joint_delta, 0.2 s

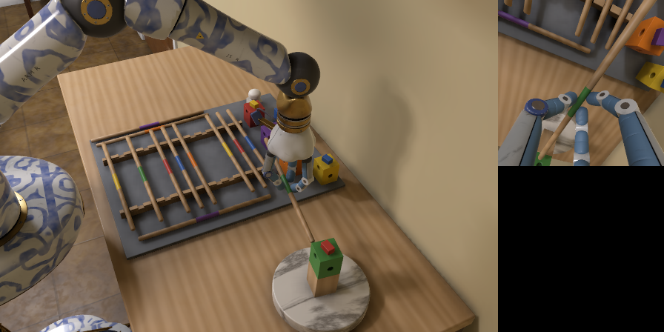R joints 1 50 -17 73 15 59 -12, 620 -102 112, -1 1 -100, 99 -14 -1, 15, tips 0 -14 148, 13 9 147, -13 9 147. Torso joints 574. Base. Camera 272 -706 807, 29 67 -68, 92 -40 0

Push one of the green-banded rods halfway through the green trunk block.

R514496502498497501480498t500502499i500498500m500499500 B500500500
